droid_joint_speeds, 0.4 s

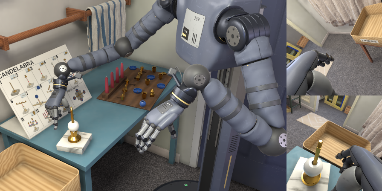R joints 32 29 -29 61 77 -60 -40, 579 -226 111, -17 24 -95, 76 64 2, 70, tips 15 -12 123, 15 102 125, 6 43 75, -10 40 66, -21 39 60. L joints -5 35 5 144 29 -98 25, 387 279 312, 0 0 -100, -100 0 0, 96, tips 15 12 123, 21 -106 124, 4 -106 125, -13 -107 122, -28 -104 102. Torso joints 848. Base. Camera 735 935 882, -36 -79 -49, -91 40 3

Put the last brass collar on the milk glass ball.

[-0.01, 0.02, 0.01, 0.05, 0.00, -0.01, 0.04, 0.29, 0.000, 0.012, 0.000, 0.001, -0.008, 0.002, 0.000, 0.000, 0.000, 0.000, 0.000, 0.000, 0.000, 0.000, 0.000, 0.00, 0.00, 0.00, 0.00, 0.00, 0.00, 0.00, 0.00, 0.000, 0.000, 0.000, 0.000, 0.000, 0.000, 0.000, 0.000, 0.000, 0.000, 0.000, 0.000, 0.000, 0.000, 0.000, 0.000, 0.000, 0.000, 0.000]
